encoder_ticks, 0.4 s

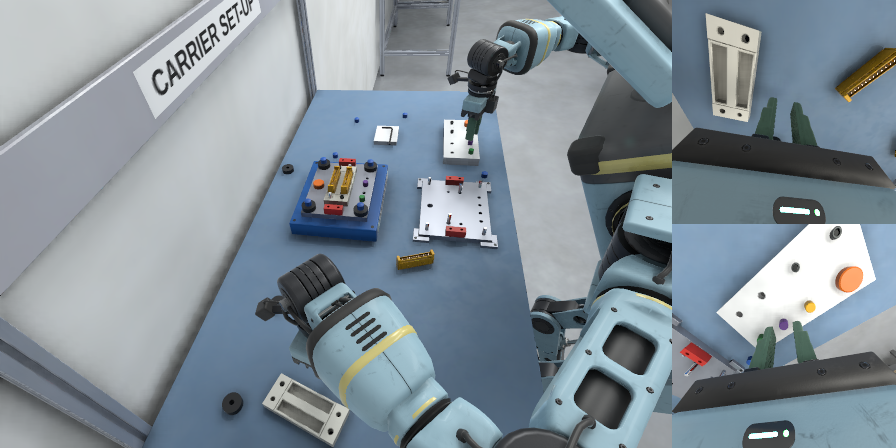R joints 121 53 -91 116 -89 90 -117, 461 -237 61, 1 0 -100, 0 -100 0, 25. L joints 114 87 -85 106 90 -90 28, 417 510 53, 0 -1 -100, 16 -99 1, 21. Torso joints 381. Base. Camera 195 707 670, 46 -53 -71, -81 -58 -9
3424,2647,1009,3368,1034,3068,722,25,3342,3037,1084,3253,3075,1024,2370,21,381,0,0,2048

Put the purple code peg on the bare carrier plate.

3424,2647,1009,3368,1034,3069,722,25,3319,3059,1100,3128,3070,1030,2199,21,381,0,0,2048
